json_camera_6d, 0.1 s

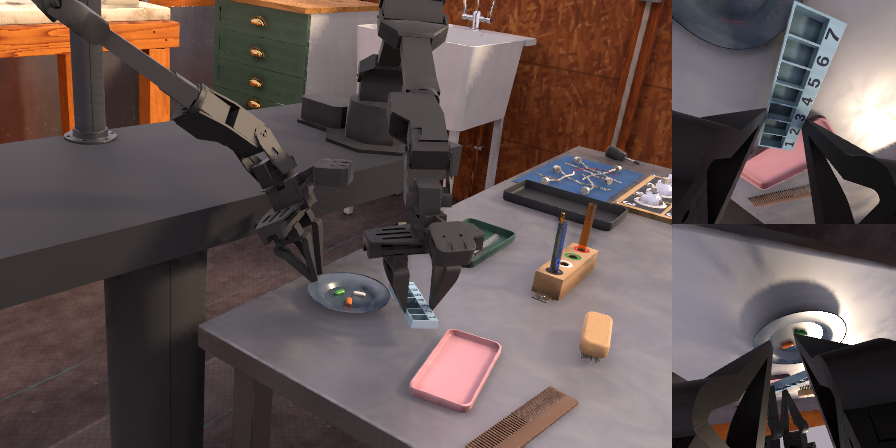R -29 65 996, 42 88 22, 25 -35 90, 22. L 109 105 920, -2 94 35, 98 -6 21, 35. Camera 489, 9 -92 -38
{"right": {"position": [-0.029, 0.065, 0.996], "rotation": [-0.872, 0.326, 0.365, 0.249, -0.348, 0.904], "gripper": 0.022}, "left": {"position": [0.109, 0.105, 0.920], "rotation": [-0.220, -0.342, 0.914, 0.975, -0.061, 0.212], "gripper": 0.035}}

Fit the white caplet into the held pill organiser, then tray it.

{"right": {"position": [-0.029, 0.065, 0.996], "rotation": [-0.872, 0.327, 0.366, 0.249, -0.348, 0.904], "gripper": 0.022}, "left": {"position": [0.118, 0.101, 0.929], "rotation": [-0.424, -0.327, 0.845, 0.906, -0.141, 0.400], "gripper": 0.030}}
